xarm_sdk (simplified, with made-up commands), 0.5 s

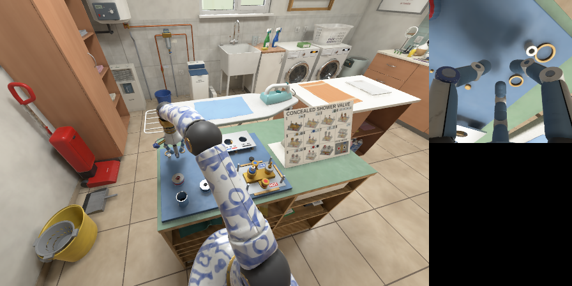R 627 177 77, 0 -2 -100, 100 7 0, 31, tips 0 -23 147, 20 12 146, -21 12 147. Base. Camera 20 130 685, 71 -18 -68, -25 -97 0
arm.set_servo_cartesian([626.7, 176.7, 76.9, -179.8, 1.1, 94.3])
arm.set_gripper_position(186)
arm.move_thumb(0.0, -23.4, 146.7)
arm.move_index(20.2, 11.7, 146.3)
arm.move_middle(-20.6, 12.1, 146.8)
base.move(0.0, 0.0, 0.0)

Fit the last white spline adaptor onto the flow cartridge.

arm.set_servo_cartesian([656.7, 221.8, 64.8, -180.0, 0.6, 100.5])
arm.move_thumb(0.0, -23.5, 146.7)
arm.move_index(19.8, 12.2, 146.3)
arm.move_middle(-20.8, 12.1, 146.7)
base.move(0.1, 0.0, 0.0)
